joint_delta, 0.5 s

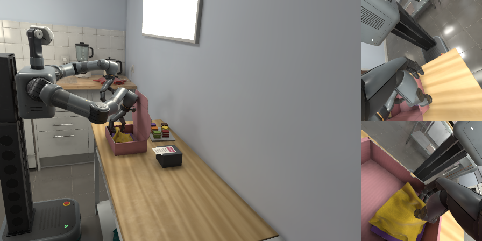R joints 61 43 -58 102 103 -102 -111, 475 -68 871, 15 10 -98, -99 2 -15, 28, tips 17 25 123, 26 69 124, 6 69 124, -15 70 121. L joints 59 76 -40 126 116 -91 -101, 458 165 1007, 42 -11 -90, 87 33 36, 59, tips 17 -9 124, 27 -84 125, 6 -85 124, -16 -85 121. Torso joints 608. Base. Camera 225 -1598 1478, 38 87 -32, 92 -37 9

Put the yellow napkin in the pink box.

R534523497512542498509501t500501500i500500500m500500500r500500500 L499500499501499501500501t500500500i500500500m500499500r500500500 T501 B500500500
